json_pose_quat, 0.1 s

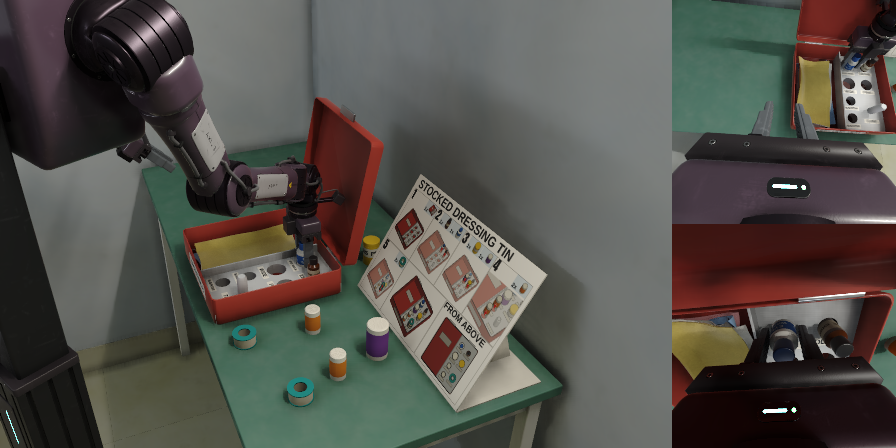R 513 -70 48, 0 -1 -100, -44 -90 1, 41. L 392 259 237, 64 -31 -71, -44 -90 0, 30. Base. Camera -375 -934 868, 65 56 -51, 65 -76 0
{"right": {"position": [0.513, -0.070, 0.048], "rotation": [0.003, 0.974, -0.225, -0.001], "gripper": 0.041}, "left": {"position": [0.392, 0.259, 0.237], "rotation": [0.086, 0.899, -0.210, 0.374], "gripper": 0.030}, "base": [0.000, 0.000, 0.000]}

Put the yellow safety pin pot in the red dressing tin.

{"right": {"position": [0.514, -0.070, 0.071]}, "left": {"position": [0.392, 0.258, 0.237]}}
